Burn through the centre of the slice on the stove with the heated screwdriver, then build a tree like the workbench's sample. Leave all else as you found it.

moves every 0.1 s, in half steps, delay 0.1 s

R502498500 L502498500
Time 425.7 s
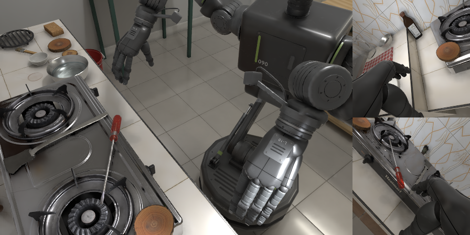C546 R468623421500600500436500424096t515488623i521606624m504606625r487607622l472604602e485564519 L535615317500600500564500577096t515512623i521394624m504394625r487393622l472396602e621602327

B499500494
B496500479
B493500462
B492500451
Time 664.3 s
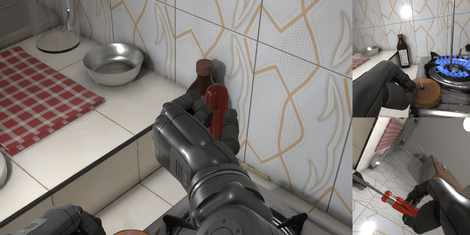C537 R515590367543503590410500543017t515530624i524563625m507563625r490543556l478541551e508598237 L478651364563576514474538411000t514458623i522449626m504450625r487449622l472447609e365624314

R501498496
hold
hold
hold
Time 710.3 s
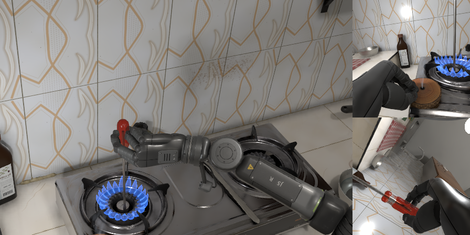C539 R490684461430502571429503430017t515531624i525563626m507564626r490543556l478541551e609692409 L479745426509576564574538444000t514458623i522449626m504450625r487449622l472447609e486719302

hold
hold
hold
hold
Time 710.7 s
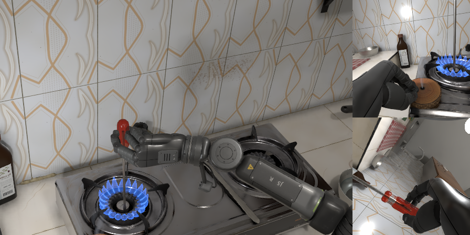C539 R490684461430502571429503430017t515531624i525563626m507564626r490543556l478541551e609692409 L479745426509576564574538444000t514458623i522449626m504450625r487449622l472447609e486719302

hold
hold
Rt502524491
hold
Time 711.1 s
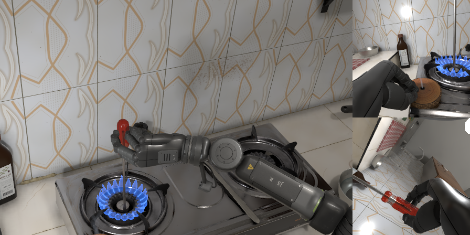C539 R490684461430502571429503430017t515531624i525563626m507564626r490543556l478541551e609692409 L479745426509576564574538444000t514458623i522449626m504450625r487449622l472447609e486719302

hold
hold
hold
hold
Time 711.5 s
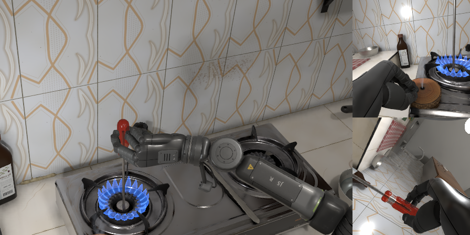C539 R490684461430502571429503430017t516531624i525563626m507563626r490543556l478541551e609692409 L479745426509576564574538444000t514458623i522449626m504450625r487449622l472447609e486719302

hold
hold
hold
hold
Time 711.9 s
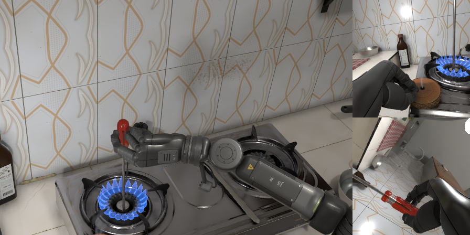C539 R490684461430502571429503430017t516531624i525563626m507563626r490543556l478541551e609692409 L479745426509576564574538444000t514458623i522449626m504450625r487449622l472447609e486719302

hold
hold
hold
hold
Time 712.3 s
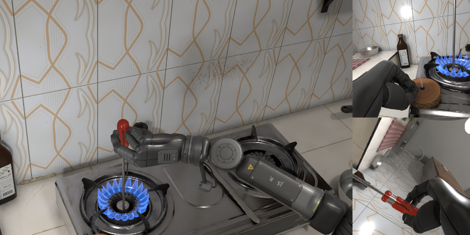C539 R490684461430502571429503430017t516531624i525563626m507563626r490543556l478541551e609692409 L479745426509576564574538444000t514458623i522449626m504450625r487449622l472447609e486719302

hold
hold
hold
hold
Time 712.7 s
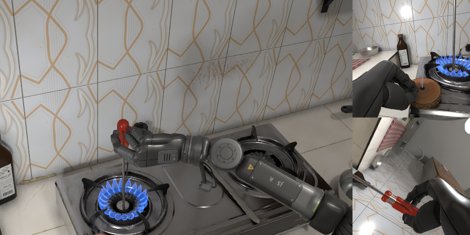C539 R490684461430502571429503430017t516531624i525563626m507563626r490543556l478541551e609692409 L479745426509576564574538444000t514458623i522449626m504450625r487449622l472447609e486719302

hold
hold
hold
hold
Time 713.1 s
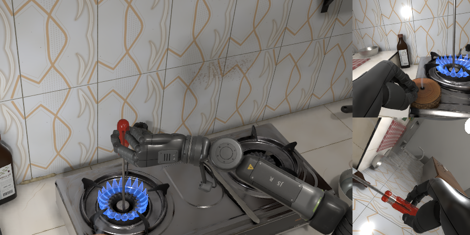C539 R490684461430502571429503430017t516531624i525563626m507563626r490543556l478541551e609692409 L479745426509576564574538444000t514458623i522449626m504450625r487449622l472447609e486719302

hold
hold
hold
hold
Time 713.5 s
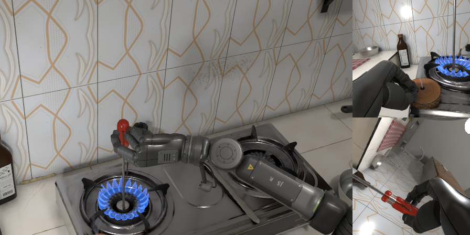C539 R490684461430502571429503430017t516531624i525563626m507563626r490543556l478541551e609692409 L479745426509576564574538444000t514458623i522449626m504450625r487449622l472447609e486719302

Rt503524491i497487495
hold
hold
hold
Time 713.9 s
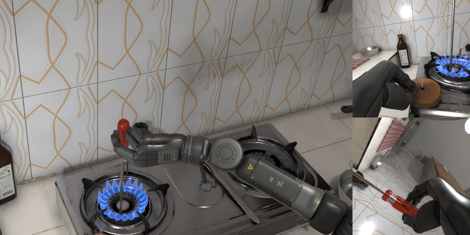C539 R490684461430502571429503430017t517531624i524563625m507563626r490543556l478541551e609692409 L479745426509576564574538444000t514458623i522449626m504450625r487449622l472447609e486719302

hold
hold
hold
hold
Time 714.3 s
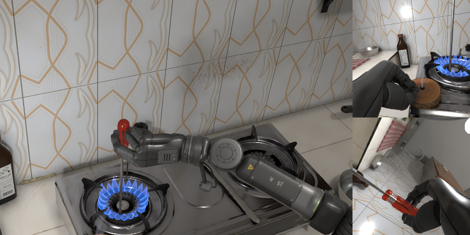C539 R490684461430502571429503430017t517531624i524564625m507563625r490543556l478541551e609692409 L479745426509576564574538444000t514458623i522449626m504450625r487449622l472447609e486719302

hold
hold
Rt501524491m499487494
hold
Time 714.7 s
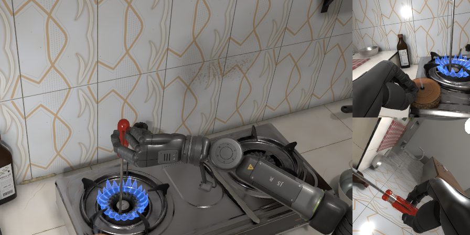C539 R490684461430502571429503430017t517531624i524563625m507563625r490543556l478541551e609692409 L479745426509576564574538444000t514458623i522449626m504450625r487449622l472447609e486719302

hold
hold
hold
hold
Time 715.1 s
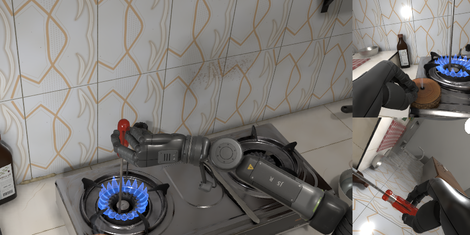C539 R490684461430502571429503430017t517531624i524563625m506563625r490543556l478541551e609692409 L479745426509576564574538444000t514458623i522449626m504450625r487449622l472447609e486719302

hold
hold
hold
Rt500524491
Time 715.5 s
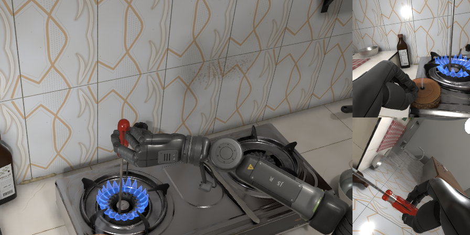C539 R490684461430502571429503430017t517531624i524563625m506563625r490543556l478541551e609692409 L479745426509576564574538444000t514458623i522449626m504450625r487449622l472447609e486719302

hold
hold
hold
hold
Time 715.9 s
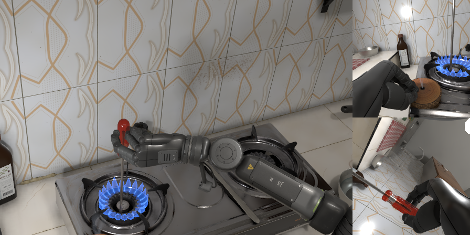C539 R490684461430502571429503430017t516531624i523563625m506563625r490543556l478541551e609692409 L479745426509576564574538444000t514458623i522449626m504450625r487449622l472447609e486719302

hold
hold
hold
hold
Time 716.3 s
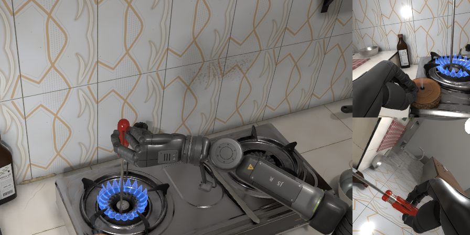C539 R490684461430502571429503430017t516531624i523563625m506563625r490543556l478541551e609692409 L479745426509576564574538444000t514458623i522449626m504450625r487449622l472447609e486719302

hold
hold
hold
hold
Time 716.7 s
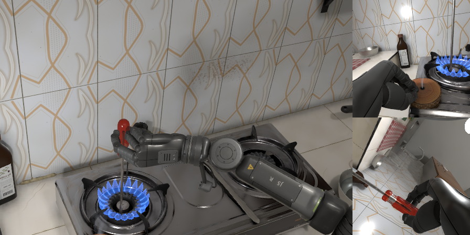C539 R490684461430502571429503430017t516531624i523563625m506563625r490543556l478541551e609692409 L479745426509576564574538444000t514458623i522449626m504450625r487449622l472447609e486719302

hold
hold
hold
hold
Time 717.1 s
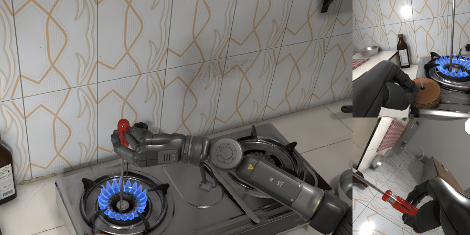C539 R490684461430502571429503430017t516531624i523563625m506563625r490543556l478541551e609692409 L479745426509576564574538444000t514458623i522449626m504450625r487449622l472447609e486719302

Rt499524491i499488496
hold
hold
hold
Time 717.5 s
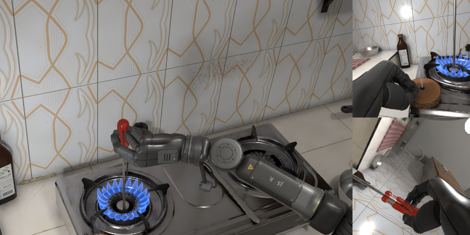C539 R490684461430502571429503430017t515531624i524563625m506563625r490543556l478541551e609692409 L479745426509576564574538444000t514458623i522449626m504450625r487449622l472447609e486719302

hold
hold
hold
hold
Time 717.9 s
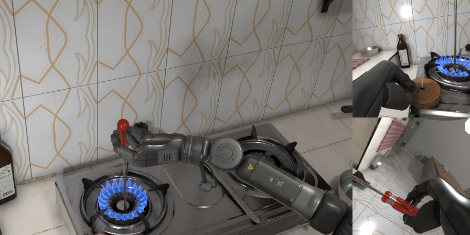C539 R490684461430502571429503430017t515531624i524563625m506563625r490543556l478541551e609692409 L479745426509576564574538444000t514458623i522449626m504450625r487449622l472447609e486719302

hold
hold
Rt502524491
hold
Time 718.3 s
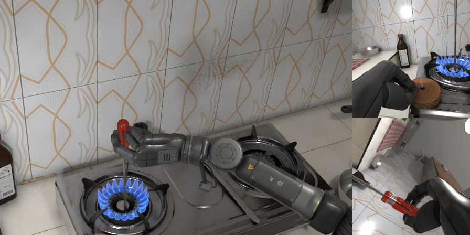C539 R490684461430502571429503430017t515531624i524563625m506563625r490543556l478541551e609692409 L479745426509576564574538444000t514458623i522449626m504450625r487449622l472447609e486719302

hold
hold
hold
hold
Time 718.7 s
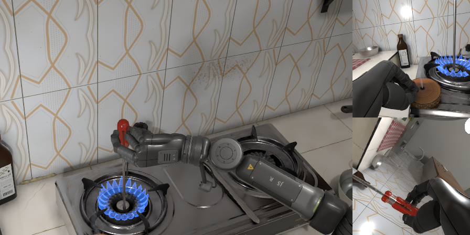C539 R490684461430502571429503430017t515531624i524563625m506563625r490543556l478541551e609692409 L479745426509576564574538444000t514458623i522449626m504450625r487449622l472447609e486719302

hold
hold
hold
hold
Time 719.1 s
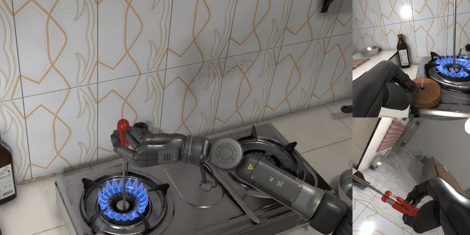C539 R490684461430502571429503430017t515531624i524563625m506563625r490543556l478541551e609692409 L479745426509576564574538444000t514458623i522449626m504450625r487449622l472447609e486719302

hold
hold
hold
hold
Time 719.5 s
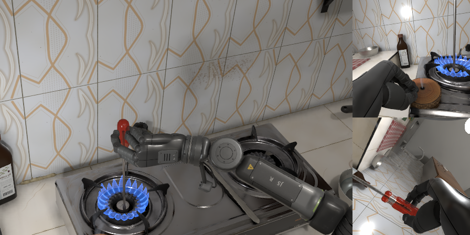C539 R490684461430502571429503430017t515531624i524563625m506563625r490543556l478541551e609692409 L479745426509576564574538444000t514458623i522449626m504450625r487449622l472447609e486719302

hold
hold
hold
hold
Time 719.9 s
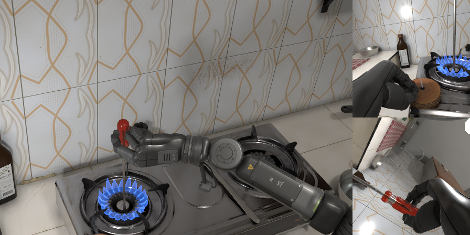C539 R490684461430502571429503430017t515531624i524563625m506563625r490543556l478541551e609692409 L479745426509576564574538444000t514458623i522449626m504450625r487449622l472447609e486719302

hold
hold
hold
hold
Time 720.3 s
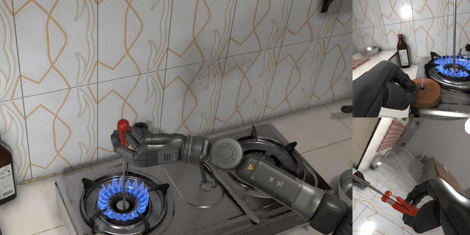C539 R490684461430502571429503430017t515531624i524563625m506563625r490543556l478541551e609692409 L479745426509576564574538444000t514458623i522449626m504450625r487449622l472447609e486719302

hold
hold
hold
hold
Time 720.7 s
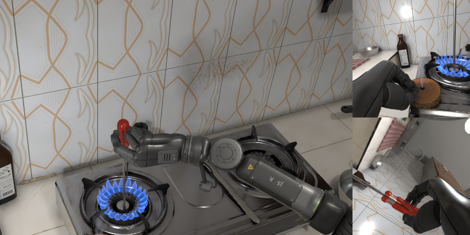C539 R490684461430502571429503430017t515531624i524563625m506563625r490543556l478541551e609692409 L479745426509576564574538444000t514458623i522449626m504450625r487449622l472447609e486719302

hold
hold
hold
hold
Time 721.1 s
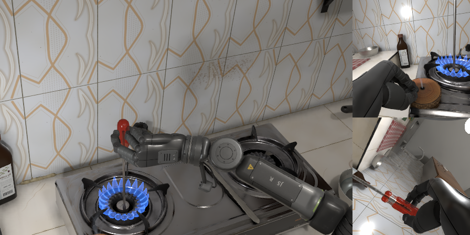C539 R490684461430502571429503430017t515531624i524563625m506563625r490543556l478541551e609692409 L479745426509576564574538444000t514458623i522449626m504450625r487449622l472447609e486719302

hold
Rt503524491
hold
hold
